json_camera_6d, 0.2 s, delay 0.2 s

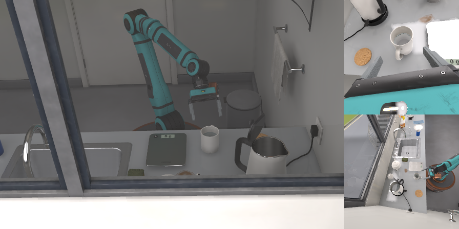R 153 5 1876, 16 96 -24, -98 14 -10, 110. Camera 1216, -6 -81 -58
{"arm": {"position": [0.153, 0.005, 1.876], "rotation": [0.056, -0.254, -0.966, -0.985, 0.144, -0.095], "gripper": 0.110}}

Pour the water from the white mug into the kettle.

{"arm": {"position": [0.153, 0.024, 1.869], "rotation": [0.056, -0.253, -0.966, -0.985, 0.144, -0.095], "gripper": 0.110}}
